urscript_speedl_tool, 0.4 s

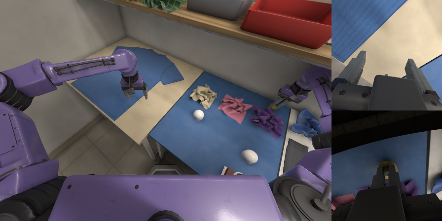R 654 532 382, 0 100 0, 78 0 -63, 12. L -153 462 387, 0 100 0, 100 0 0, 85. Base. Head 0 57. Camera 566, 0 84 54, 100 0 0

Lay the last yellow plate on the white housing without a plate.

speedl(in_tool([-0.071, -0.039, -0.092, 0.02, -0.01, -0.16]), a=5) # right
rq_move(229) # right
speedl(in_tool([0.000, 0.000, 0.000, 0.00, 0.00, 0.00]), a=5) # left
rq_move(26) # left
set_base([0.000, 0.000, 0.000])
set_head([0.00, 0.00])
